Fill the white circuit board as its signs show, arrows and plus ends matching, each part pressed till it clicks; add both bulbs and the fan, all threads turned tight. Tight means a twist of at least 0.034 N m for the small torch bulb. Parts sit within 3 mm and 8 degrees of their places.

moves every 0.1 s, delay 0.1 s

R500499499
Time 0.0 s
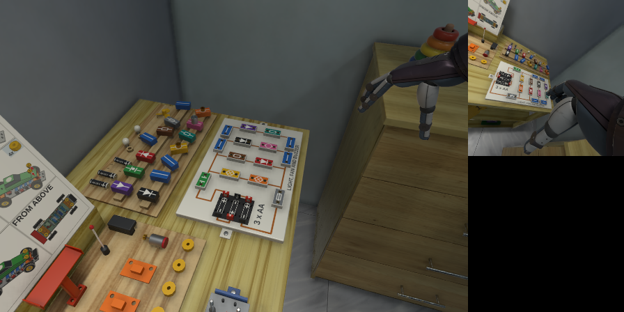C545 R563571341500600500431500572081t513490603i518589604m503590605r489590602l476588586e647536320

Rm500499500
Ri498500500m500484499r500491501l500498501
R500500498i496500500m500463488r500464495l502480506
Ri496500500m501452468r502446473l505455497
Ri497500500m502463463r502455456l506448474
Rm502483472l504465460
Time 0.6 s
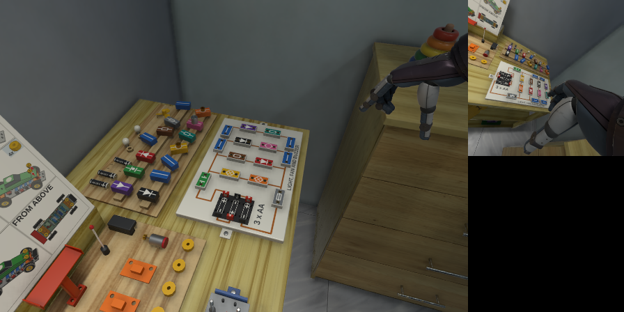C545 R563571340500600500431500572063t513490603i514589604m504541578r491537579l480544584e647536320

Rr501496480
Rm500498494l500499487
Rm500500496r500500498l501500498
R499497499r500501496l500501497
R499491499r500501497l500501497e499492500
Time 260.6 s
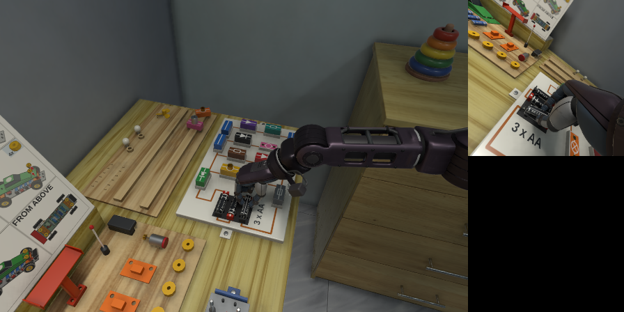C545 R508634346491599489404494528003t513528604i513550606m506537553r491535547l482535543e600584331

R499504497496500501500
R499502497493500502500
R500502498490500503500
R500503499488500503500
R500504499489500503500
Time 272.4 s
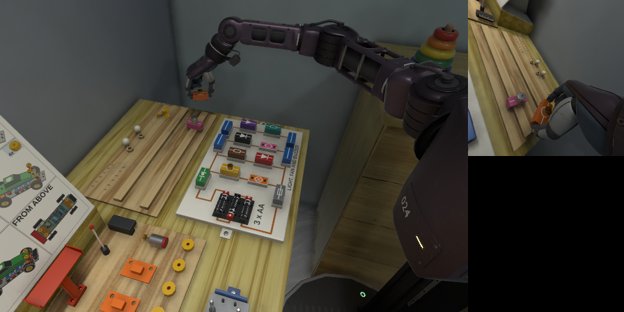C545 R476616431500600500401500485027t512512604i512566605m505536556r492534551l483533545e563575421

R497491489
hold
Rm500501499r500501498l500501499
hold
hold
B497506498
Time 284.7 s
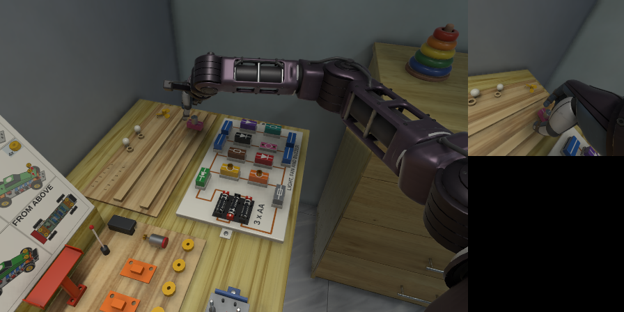C545 R469614405472596502481492598020t512517605i512562605m505536562r492534555l482533550e555575372

hold
hold
hold
hold
hold
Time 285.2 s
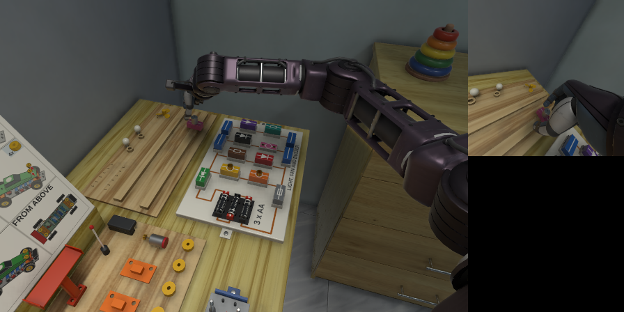C545 R469614405472596502482492598020t512517605i512562605m505536562r492534555l482533550e555575372

R503503510499511502500
R505508521497522505500
R506512528496529506500
R507513528497530506500
R506516522498526505500
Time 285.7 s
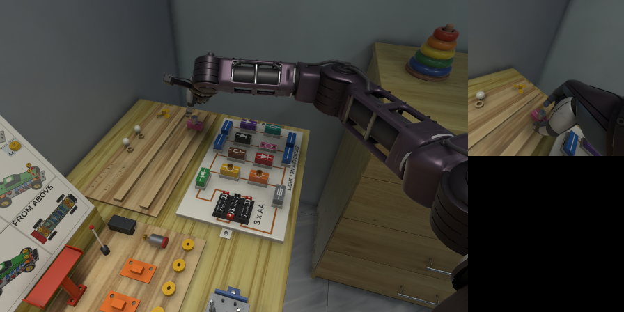C545 R471617414467594507512497599020t512517605i512562605m505536562r492534555l482533550e548578370

R504518514498520504500
R502512506499510502500
hold
R501499499
hold
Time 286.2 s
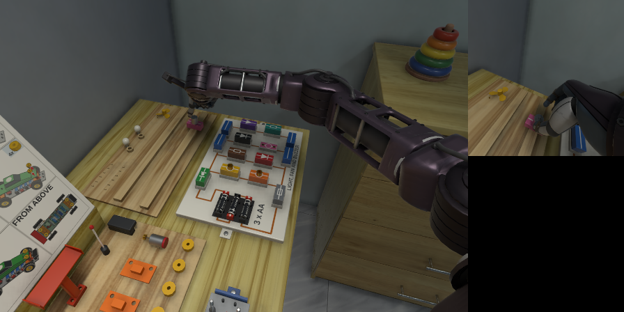C545 R473623420465593513535500594020t512517605i512562605m505536562r492534555l482533550e544580368

hold
hold
R500504499
R500510499500501500500
R500513499
R501513499
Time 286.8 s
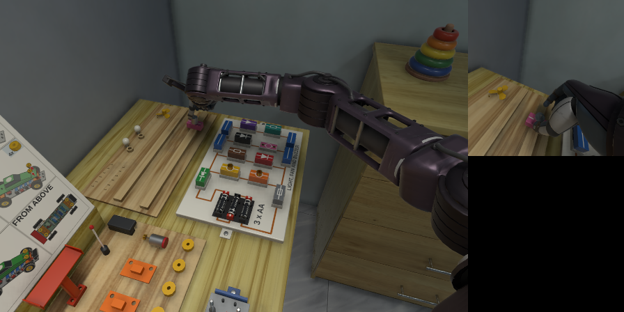C545 R472627420465593513536500593020t512517605i512562605m505536562r492534555l482533550e543582368

R501513499
R501513499
R501513499
R500512498t500505500i500495500
R500509498
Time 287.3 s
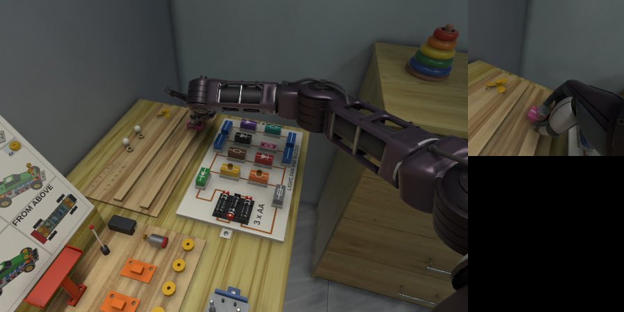C545 R472634420465593513536500593019t512518605i512561605m505536562r492534555l482533550e543584367

R501505499t500505500i500495500
R501502500t500505500i500494500
Rt500505500
Rt500505500i501494500
Rt501503499i501496499
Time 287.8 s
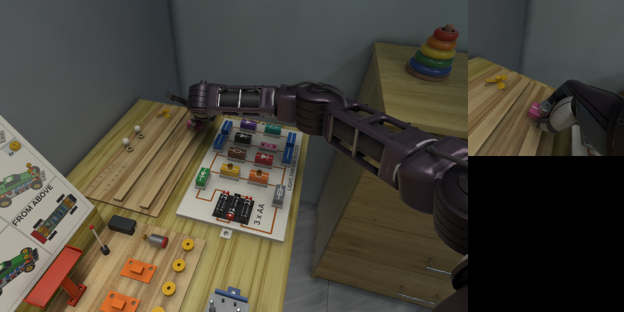C545 R473636420465593513536500593010t512524605i512555606m505536562r492534555l482533550e542585367

R500498499t501507497i502491497m500500498r500500498l501500499
R500493499t501512496i502488496m500500497l501500498
R501486497500499500500r500500497
R501478488500494500500t501513497m500500497l501500498
R502474477500488500500m500500497r500500498l501500498
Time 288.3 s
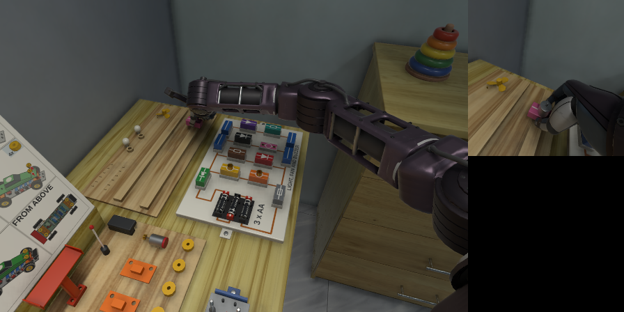C545 R472631418465593512533500594009t513524604i513554605m505537559r492534553l483533548e545583368

R502473466500484500500r500500498e527485511
R502474459500483500500m500500497r500500498l500500498e525484510
R501480464500485500500
R501487474499489500500m500500498r500500498l500500498
R500493487m500500498r500500498
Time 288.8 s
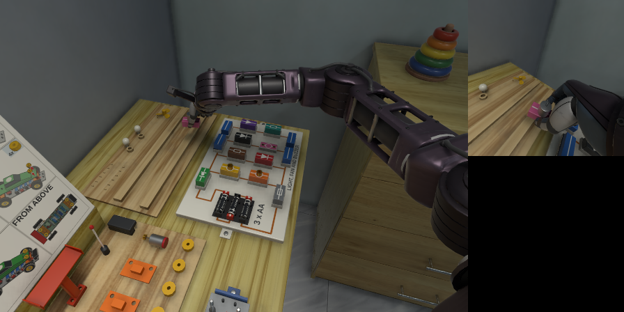C545 R473620402463593503508500600009t513524605i513554605m505537555r492534550l482533545e556577372

hold
R500499498
Rm500501499r500501499l500501499
B500501499
B499504491
B497511475
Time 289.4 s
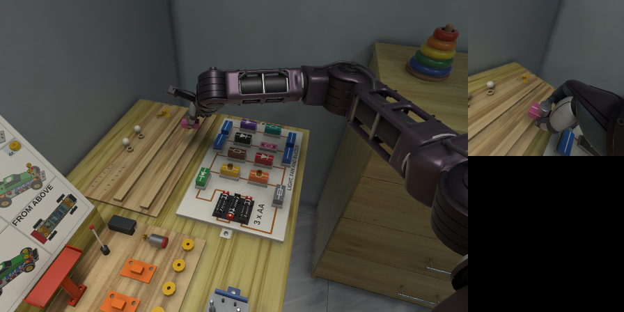C545 R473619401463593502507501600009t513524605i513554605m506538553r492534548l482534544e557577372

Rt502512496r499501499l500501499 B495520457
B494527443
B493531435
B493532432
R500500500 B493531433
